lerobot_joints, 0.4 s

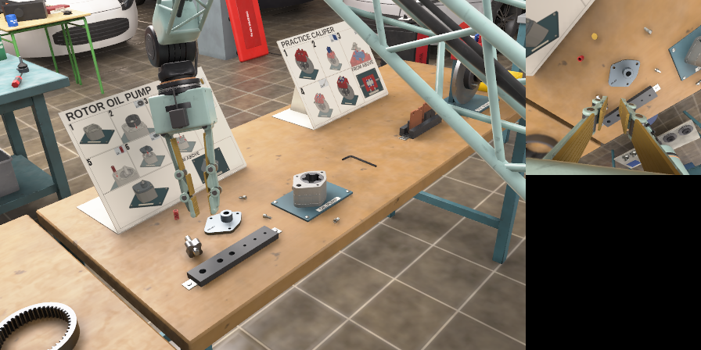R joints 11 58 76 5 67 -148, 842 -131 89, -34 14 -93, -69 -71 14, 30. Torso joints 164. Base. Camera 60 378 644, 66 -58 -47, -68 -73 -6
{"j1.pos": 11.0, "j2.pos": 58.0, "j3.pos": 76.2, "j4.pos": 4.7, "j5.pos": 67.0, "j6.pos": -147.7, "grip.pos": 17, "t1.pos": 164.3, "forward.pos": 0.0, "left.pos": 0.0, "turn_left.pos": 0.0}

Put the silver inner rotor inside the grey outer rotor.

{"j1.pos": 8.5, "j2.pos": 60.9, "j3.pos": 72.1, "j4.pos": 6.0, "j5.pos": 71.2, "j6.pos": -168.3, "grip.pos": 17, "t1.pos": 164.4, "forward.pos": 0.0, "left.pos": 0.1, "turn_left.pos": 0.0}
